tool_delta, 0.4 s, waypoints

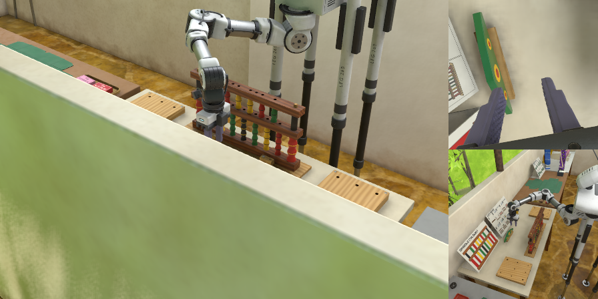R -33 964 1451, 1 100 1, 62 -1 78, 40. Base. Camera 1139, 0 57 82, 100 0 0

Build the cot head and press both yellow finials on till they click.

R485439580501500500500 B500500500
